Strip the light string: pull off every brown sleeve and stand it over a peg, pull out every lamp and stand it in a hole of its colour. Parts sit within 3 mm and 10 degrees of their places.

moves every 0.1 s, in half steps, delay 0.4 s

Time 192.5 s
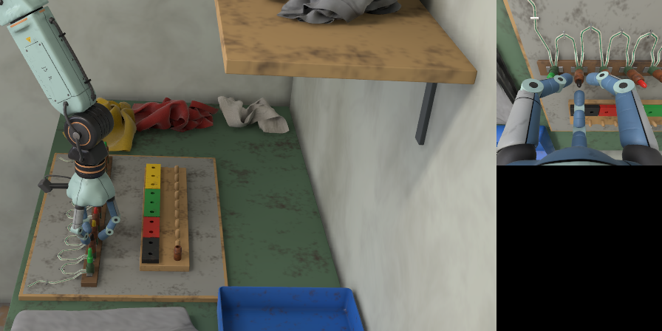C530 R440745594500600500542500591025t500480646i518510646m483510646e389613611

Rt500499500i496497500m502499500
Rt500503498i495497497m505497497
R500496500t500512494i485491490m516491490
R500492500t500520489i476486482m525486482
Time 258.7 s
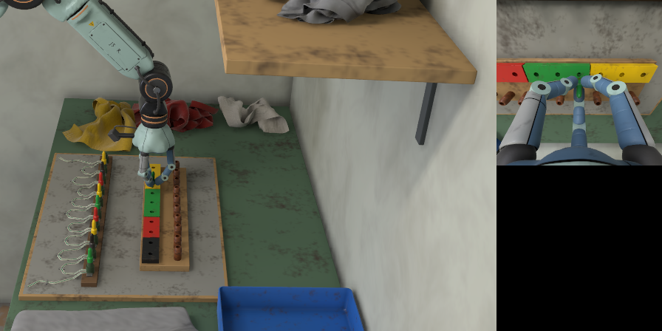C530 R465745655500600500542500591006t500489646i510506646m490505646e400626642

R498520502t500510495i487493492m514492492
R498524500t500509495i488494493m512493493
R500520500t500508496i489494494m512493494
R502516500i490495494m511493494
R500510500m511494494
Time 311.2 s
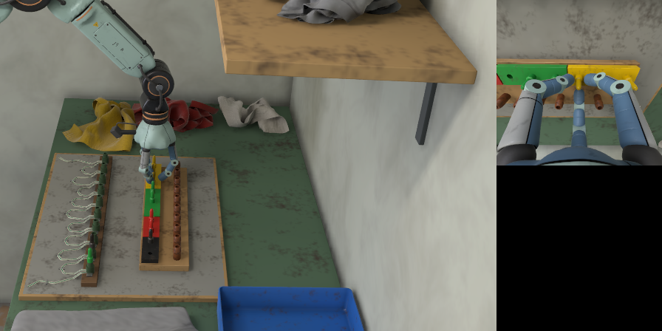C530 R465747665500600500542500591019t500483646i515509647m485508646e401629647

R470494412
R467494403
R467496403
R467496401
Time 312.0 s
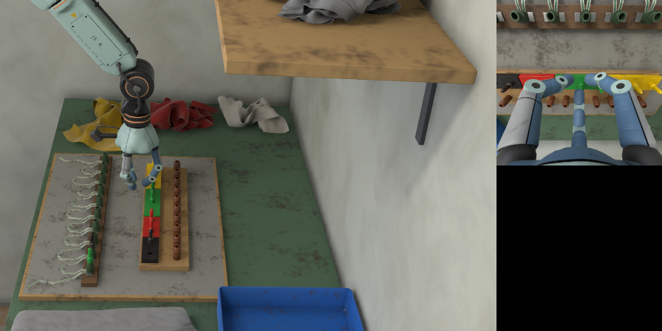C530 R456740640500600500542499591020t500482646i516509647m485509646e394616634

R469496406
R470496410
R473496417
R478502438
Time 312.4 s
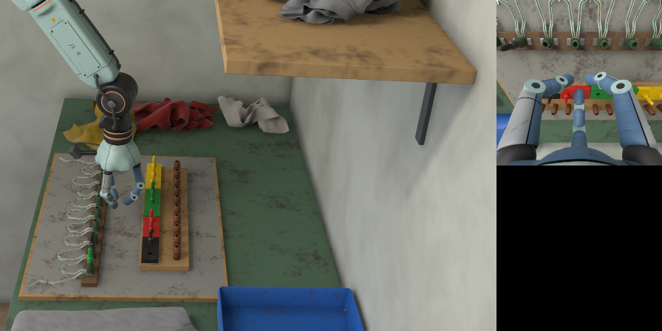C530 R449739619500600501542499591020t500482646i516509647m485509646e390612624

R486508459
R495506481
hold
hold
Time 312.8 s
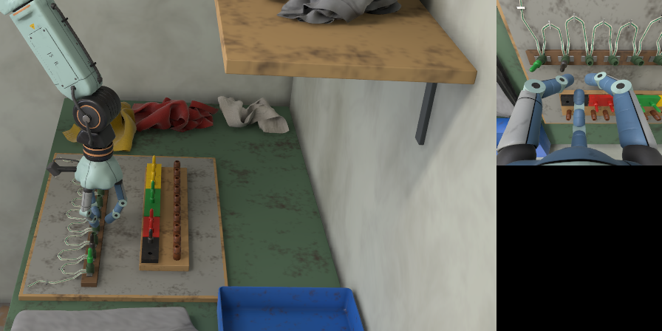C530 R443738599500600501542499591020t500482646i516509647m485509646e387610614

hold
R498512502
R498526502
R500536502
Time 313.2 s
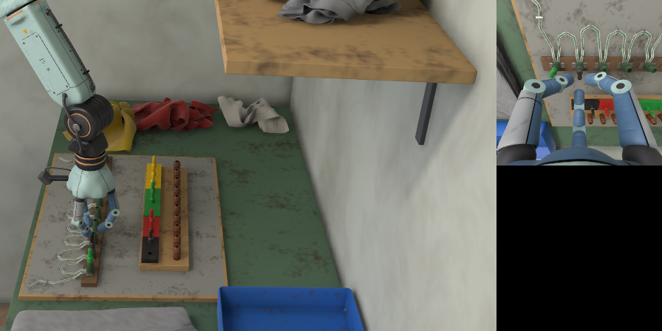C530 R441739594500600501542499591020t500482646i516509647m485509646e387610611

R502540500t500505500i495497500m504498500
R500534500
R500522500i495497500m504498500
R498510500t500505500i494497499m504498500
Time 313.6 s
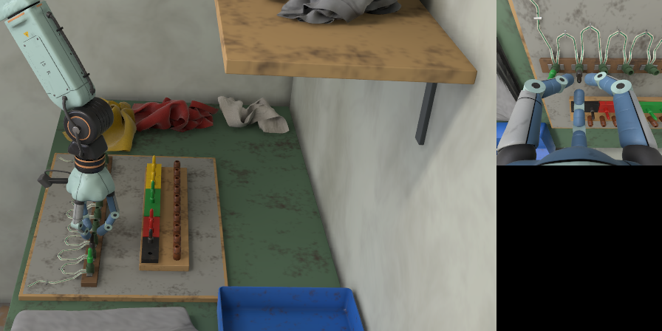C530 R440741594500600500542500591020t500482646i516509647m485509646e388612611

Rt500499500i495497499m504498500
R500500500t500499500i499500499m502499500
Rt500508496i490494494m510494494
Rt500516491i480488486m519489486
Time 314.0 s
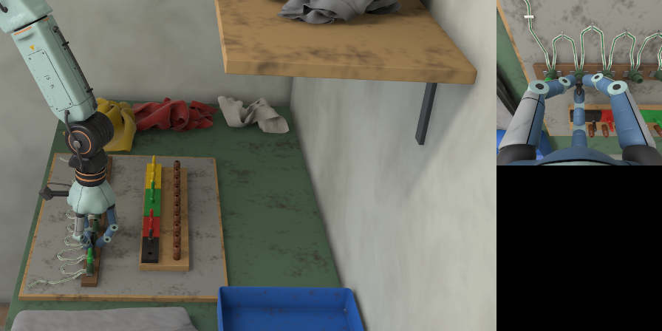C530 R441748594500600500542500591012t500486647i512507647m488507647e392616610

Rt500519490i477487484m522487484
R500496500t500514492i481489487m517490488
R500490500t500514493
R500482500t500515492i481488486m518489487
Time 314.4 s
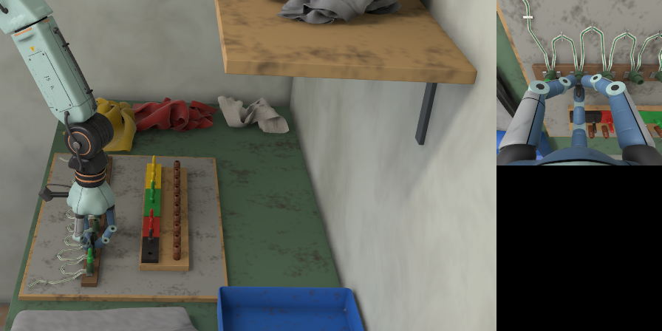C530 R440749594500600500542500591008t500488646i510506647m490506646e392616610

R500470500t500517491i478487484m521488485
R500464500t500516491i480488486m519489487
R504464501t500514493i482489488m517490489
R520474501
R544486501
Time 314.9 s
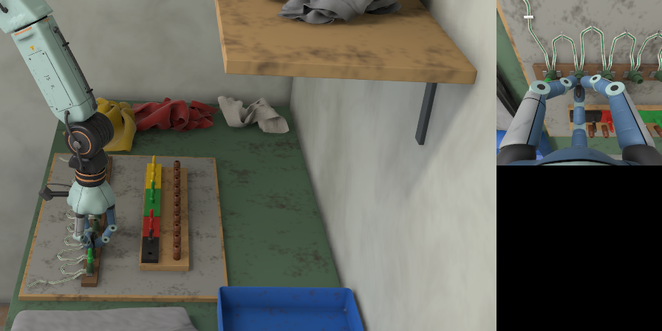C530 R441747594500600500542500591006t500488646i509506646m491506646e391615610

R572502504
R592514505
R595520503
R585520504t500516491i479488486m519489487
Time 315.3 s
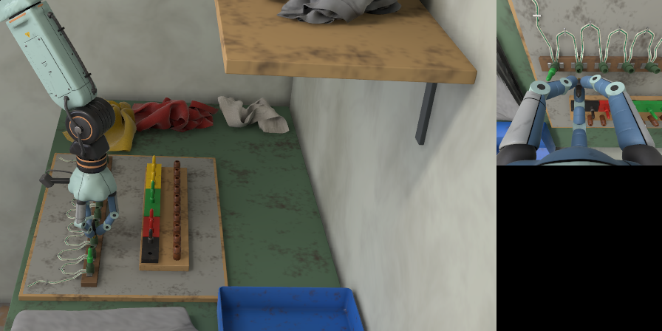C530 R442740594500600500542500591006t500488646i509506646m491506646e388612611

R562518502t500518489i477487483m521488484
R542516501t500520488i475485481m524486482
R520510501t500518490i478487484m521488485
R506504501t500514492i482489488m516490489
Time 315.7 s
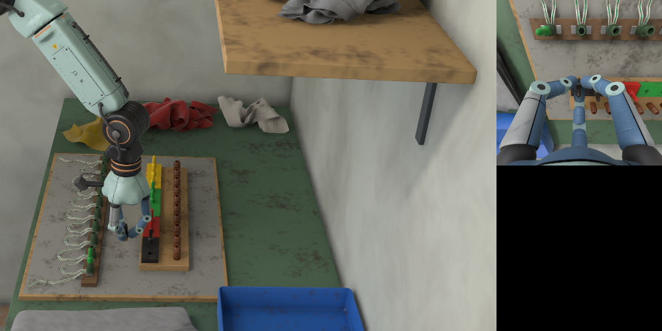C530 R460742595499600500542500591006t500488646i509505646m491506646e397622611

hold
hold
R500510502t500513493i484490489m515491490
R501520504t500511494i486491491m513492492
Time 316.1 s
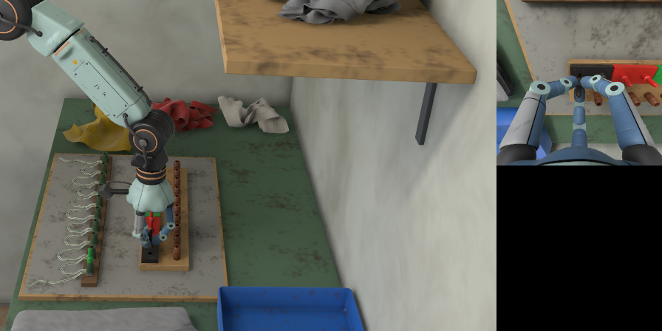C530 R470745595499600500542500591006t500489646i509506646m491506646e403631611

R501522504t500510495i487492492m511493493
R500520502t500509496i488492493m510494494
R500516500i489493493
R500510500t500508496i490493494m510495495
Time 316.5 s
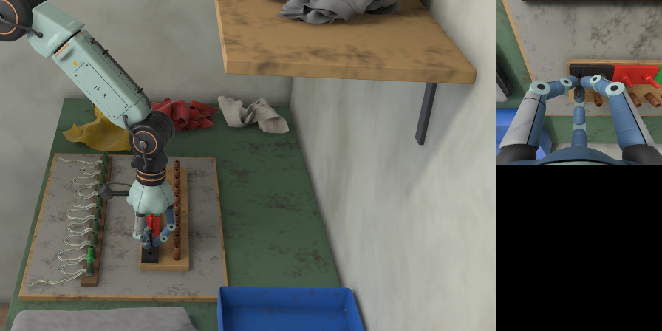C530 R471747595500600500542500591006t500489646i509506646m490506646e403631611

R500504500m509495495
hold
Ri490494494
hold
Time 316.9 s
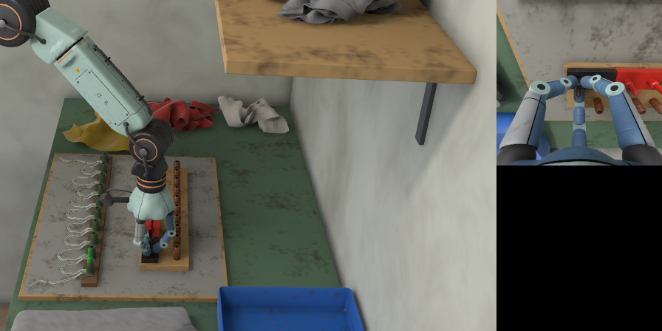C530 R471751596500600500542500591007t500488646i509506646m490506646e404634611

Rt500506497i493495496m507496497
Rt500502499i497498499m502499499
Rt500499500i501500500m499501500
Rt500497500i503501500m497502500
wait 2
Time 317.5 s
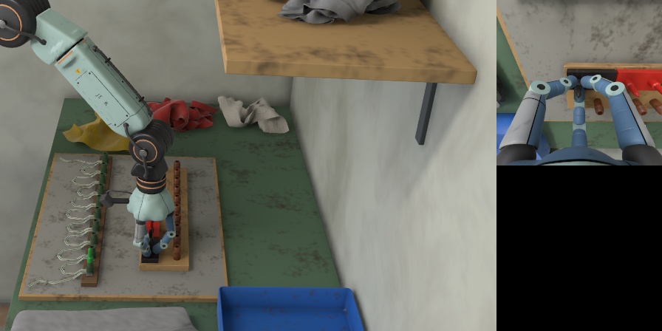C530 R471751596500600500542500591008t500488646i509506646m490506646e404634611

R500498500t500497500i504502500m498501500
R500482500m498501500
R500466500
R500458500
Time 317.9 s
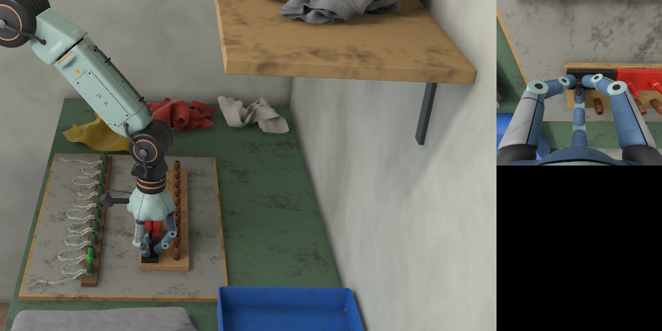C530 R471751596500600500542500591013t500485646i512507647m487508646e404634611

R496460497
R480470489m499500500
R457482479
R431486464
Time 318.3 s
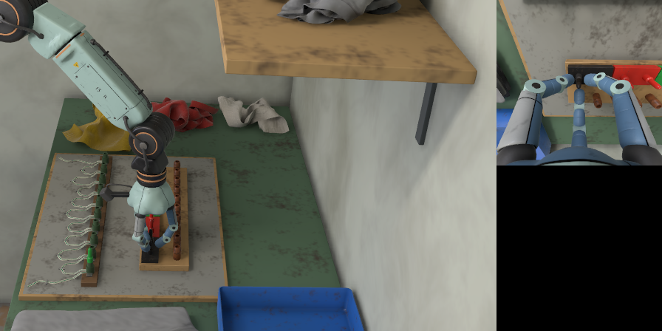C530 R471746596500600500542500591019t500483646i515509647m485509646e403632612

R412486455
R408486455
R417488460
R436498469
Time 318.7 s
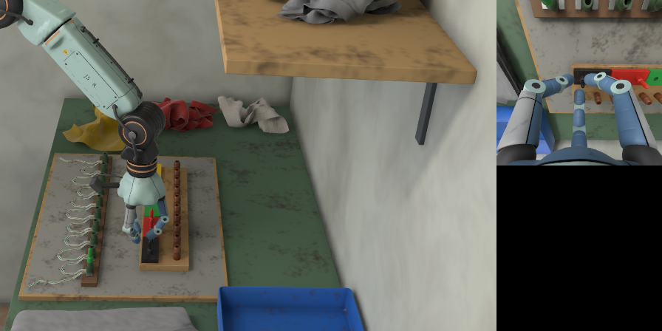C530 R464740593500600500542500591019t500482646i515509647m485509647e399625611

R459506479
R480506489
hold
hold
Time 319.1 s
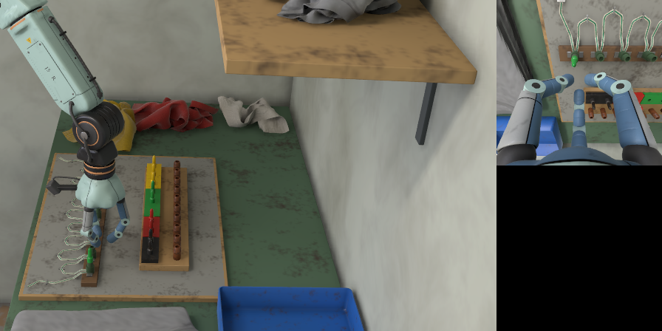C530 R445738583501600501542499591020t500482646i515509647m484509647e389614607

hold
R500512500
R500526502
R502536502
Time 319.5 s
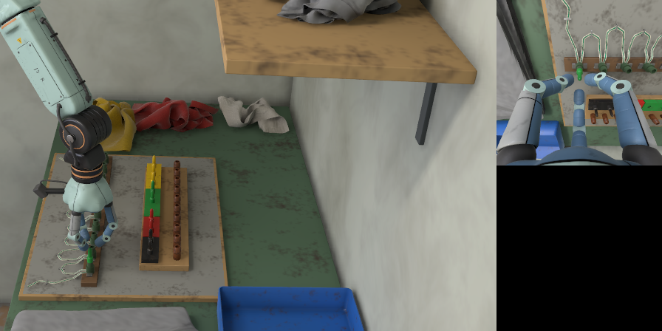C530 R442738581500600500542499591020t500482646i515509647m484509647e387612605

R502540500t500504500i495497500m504498500
R500534500
R500522500t500504500m504498500
R500510500t500505500i495497500m505497500
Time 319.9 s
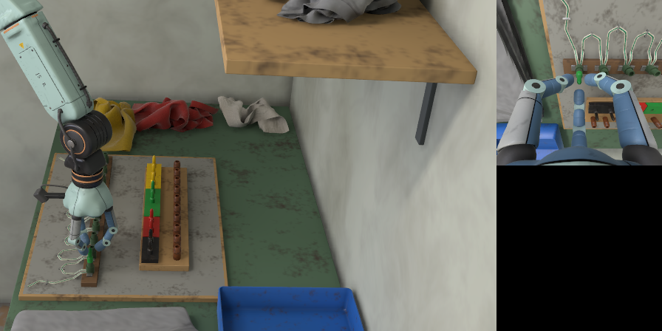C530 R442742581500600500542500591020t500482646i515509647m484509647e388614605

Ri499499500
R500500500t500499500m505497500
Rt500507496i489494493m509495494
Rt500514492i481489487m517490488
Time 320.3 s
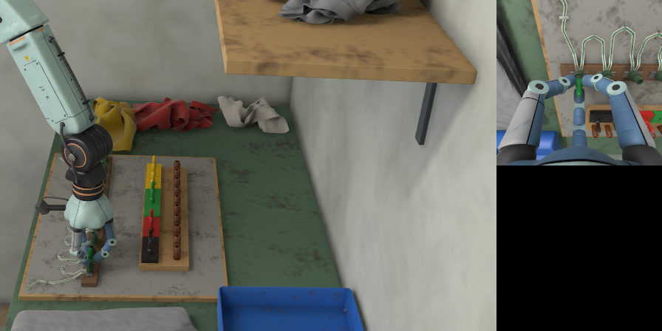C530 R442749581500600500542500591011t500486646i511507647m488507647e392618603

Rt500516491i479488486m518490486
R500496500t500514492i481489487
R500490500i481489488m517490488
R500482500t500515492i480488487m519489487
R500472500t500517490i478487484m521488485
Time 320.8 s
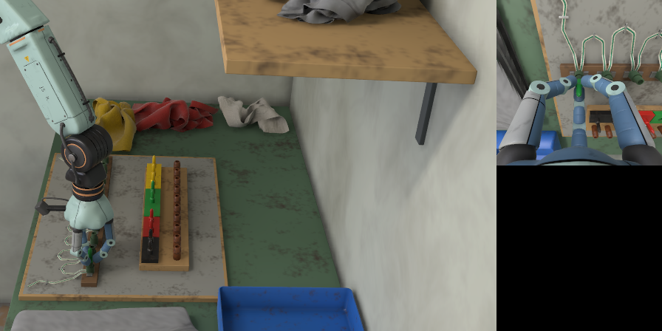C530 R442749581500600500542500591007t500488646i510506646m490505646e392618603

R498468500t500514493i482489488m517490489
R500464502
R509472518
R520484538
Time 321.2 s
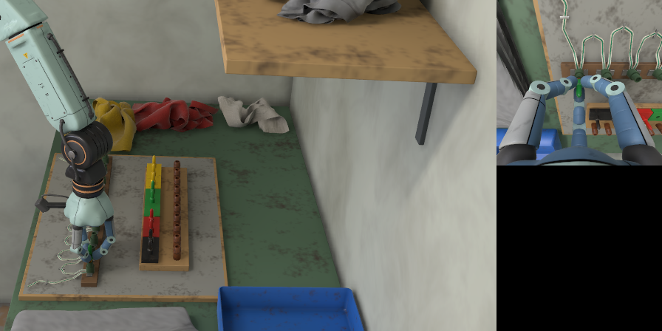C530 R442746581500600500542500591006t500489646i509506646m491505646e391617604

R530496562
R538502579
R542506588
R542506588
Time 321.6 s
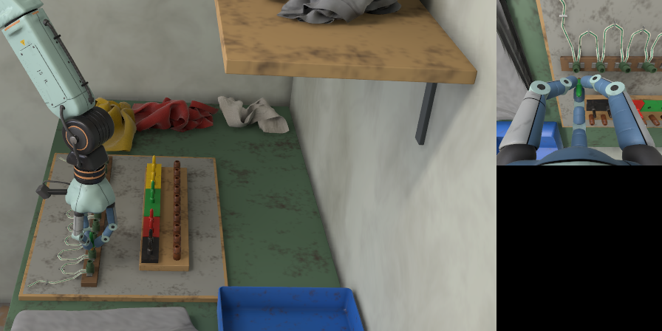C530 R443740584500600500542500591006t500488646i509506646m491505646e388613606

R542504588
R542504588
R541506586
R541506586
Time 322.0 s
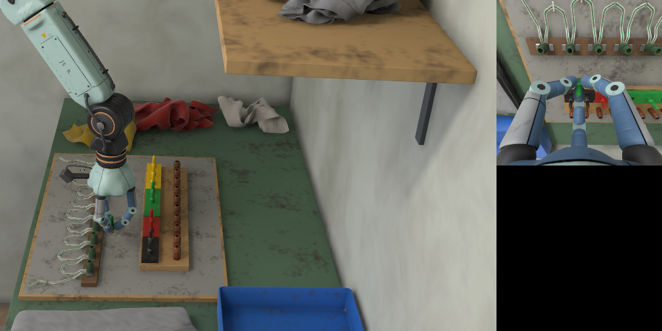C530 R451740601500600500542500591006t500488646i509506646m491505646e392615614

R539504581
R535506573
R527518555
R519526535
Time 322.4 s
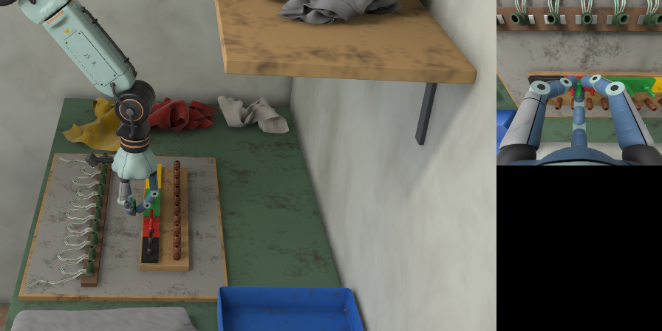C530 R460741620500600500542500591006t500488646i509506646m491505646e396619623

R509518518
hold
hold
hold
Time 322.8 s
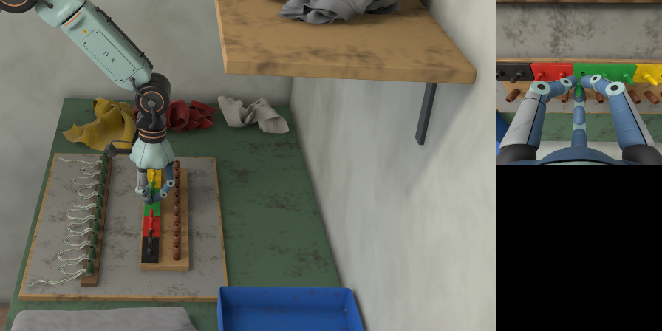C530 R467744634500600500542500591006t500488646i509506646m491505646e400624631

hold
hold
R498510500t500512493i485489490m515491490
R496520499t500511495i487490492m513492492
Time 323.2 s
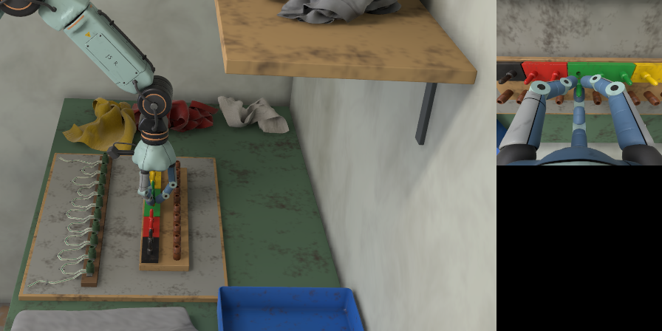C530 R468745636500600500542500591006t500488646i509506646m491505646e402626632

R496522497t500509495i488491493m512493493
R498520498i489492493m511494493
R500516500t500509495m510494494
R500510502t500508496i489493494m509494495
R500504500i490493494
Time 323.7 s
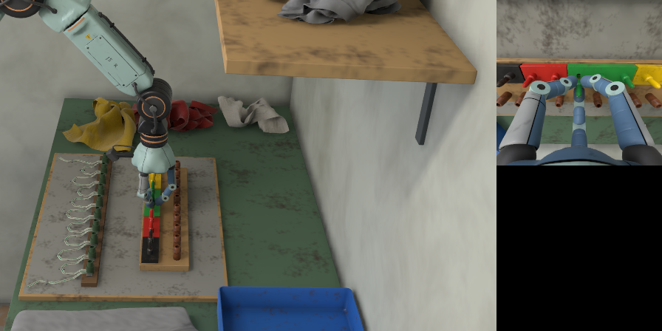C530 R467748635500600500542500591007t500488646i510505646m490505646e402627632

Rm509495495
hold
Rm509495495
Rt500506497i493495496m507496496
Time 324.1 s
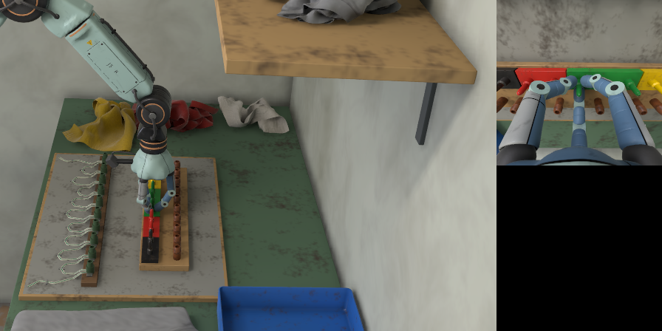C530 R467751635500600500542500591007t500488646i510505647m490505646e403629632

Rt500502499i498498499m502499499
Rt500499500i501501500m499500500
Rt500497500i503502500m497502500
Rm498501500
hold
R500498500t500498500i504502500m497502500
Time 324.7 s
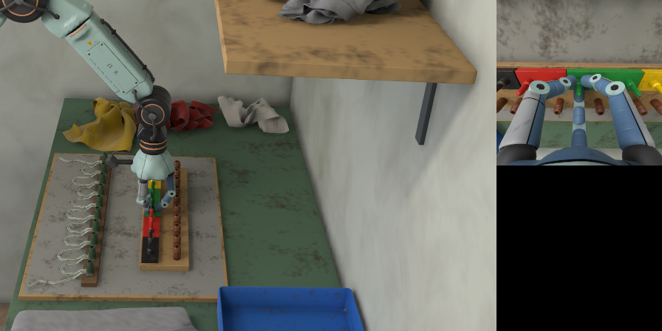C530 R467751635500600500542500591008t500487646i511505647m490506646e403629632

R500482500t500498500i503502500
R500464500
R500458500
R498458500t500494500i505503500m494503500
